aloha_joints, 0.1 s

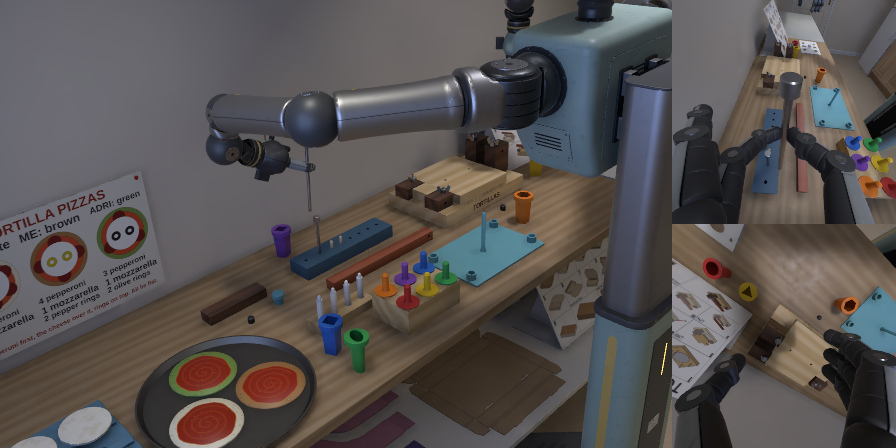R joints 135 57 -131 113 -80 20 10, 473 -352 321, 0 0 -100, -64 77 0, 90, tips 0 -54 145, 23 53 146, 0 53 146, -23 53 147. L joints 91 62 -102 67 -70 65 104, 556 335 292, -1 -88 -48, -100 -1 4, 2, tips 0 11 145, 23 -85 143, 0 -9 147, -23 -86 142. Torso joints 873. Base. Camera -667 1262 949, 68 -56 -47, -66 -75 -8
[1.597, 1.078, -1.775, 1.174, -1.226, 1.140, 1.820, 0.02, 0.000, 0.011, 0.145, 0.023, -0.085, 0.143, 0.000, -0.009, 0.147, -0.023, -0.086, 0.142, 2.361, 0.991, -2.283, 1.975, -1.398, 0.355, 0.166, 0.71, 0.000, -0.054, 0.145, 0.023, 0.053, 0.146, 0.000, 0.053, 0.146, -0.023, 0.053, 0.147, 0.873, 0.000, 0.000, 0.000]

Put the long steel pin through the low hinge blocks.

[1.650, 1.154, -1.707, 1.431, -1.225, 0.992, 1.983, 0.00, 0.000, 0.002, 0.141, 0.023, -0.085, 0.143, 0.000, 0.005, 0.140, -0.023, -0.089, 0.140, 2.360, 0.991, -2.282, 1.974, -1.397, 0.355, 0.166, 0.71, 0.000, -0.054, 0.145, 0.023, 0.053, 0.146, 0.000, 0.054, 0.146, -0.023, 0.052, 0.147, 0.873, 0.000, 0.000, 0.000]
